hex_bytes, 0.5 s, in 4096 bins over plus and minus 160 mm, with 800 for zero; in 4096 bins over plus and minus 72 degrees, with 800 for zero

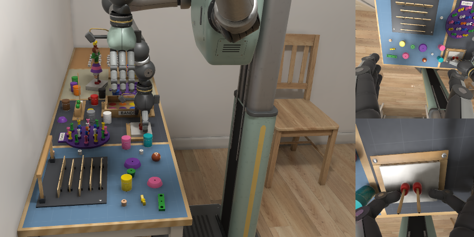R -98 698 1324, 0 100 0, -16 0 99, 48, tips 0 -34 129, 23 102 129, 0 31 130, -23 103 129. L -139 385 1029, 0 100 0, -15 0 99, 126, tips 0 76 145, 23 -74 147, 0 -74 147, -23 -74 147. Base. Camera 723, 2 44 90, 100 -5 0

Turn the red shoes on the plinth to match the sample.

7C285E8008008008009CA80080080080080080080080C802800800800800800800800800800000800800800800800800800800800800800800800800800
